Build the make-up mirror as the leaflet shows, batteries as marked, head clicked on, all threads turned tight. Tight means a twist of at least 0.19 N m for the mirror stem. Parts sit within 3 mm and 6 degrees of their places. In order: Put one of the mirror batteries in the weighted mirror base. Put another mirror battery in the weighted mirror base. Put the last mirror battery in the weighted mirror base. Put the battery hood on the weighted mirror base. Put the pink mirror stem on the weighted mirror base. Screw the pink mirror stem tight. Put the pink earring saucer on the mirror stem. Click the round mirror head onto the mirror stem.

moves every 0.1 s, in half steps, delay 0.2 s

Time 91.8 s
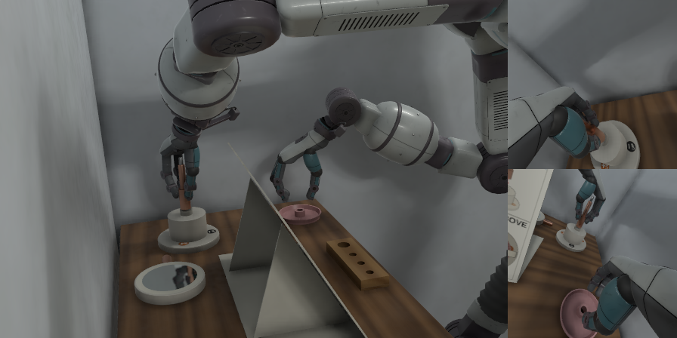C517 R518621584500600500402500521044t521526653i534590655m509590654e648611588 L446603557499600500564500423016t521460653i534423654m508425654e487500435

L502502502500484500500i500499500
L502502502500466500500i500499500m500499500
L502500502500448500500t500501500i500498500m500498500e500528512
L502500502500426500500t501504500i500495500m500496500e497530533
L500498502498408502500i500496500m500496499
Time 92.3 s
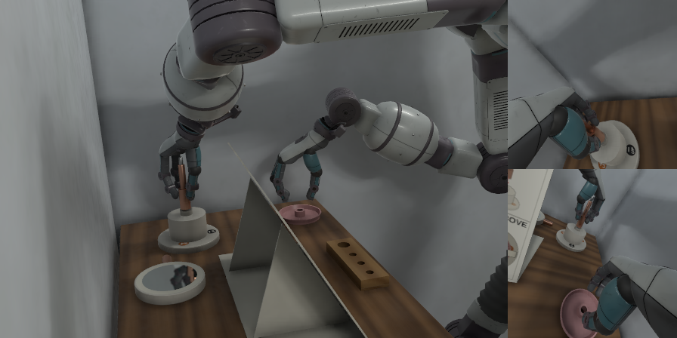C517 R518621584500600500402500521044t521526653i534590655m509590654e648611588 L447603557500600500574500433020t521462653i535421655m508423655e487503435

L501500504498400502500i500498500e496532576
L501498504498400502500t500502500i499501500
L500498502496400503500e503530595
L500500502496400501500
L501498504496398501500m501500501e512536601
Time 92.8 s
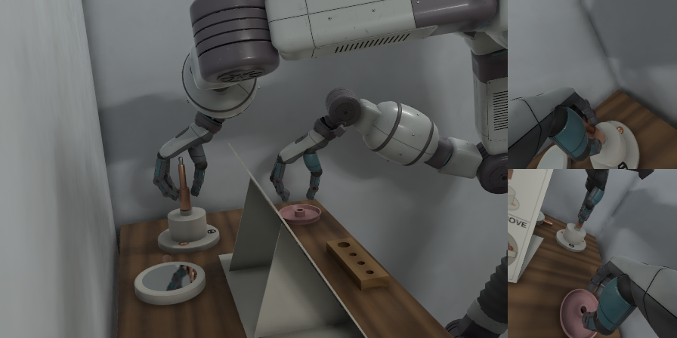C517 R518621584500600500402500521044t521526653i534590655m509590654e648611588 L447603557501600502599499515028t522466653i534417655m508418654e487512449

L500502502496398501500
L501500504496400501500e521542594
L500500502496404501500
L500500500496426501500
L502502500496452501500
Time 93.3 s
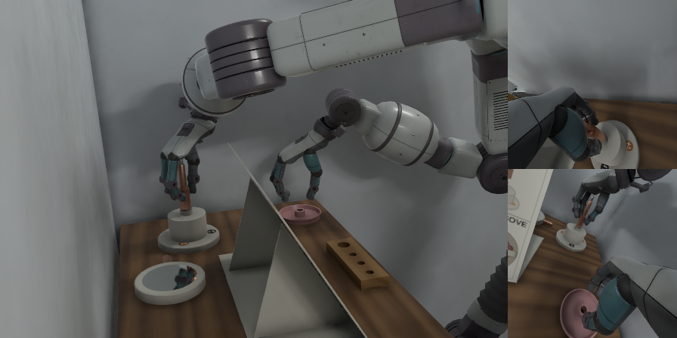C517 R519621584500600500402500521044t521526653i534590655m509590654e648611588 L447603558500600502549499587028t522466653i534418655m509418655e490522472

L500500500498474500500
L500500500498486500500
hold
hold
hold
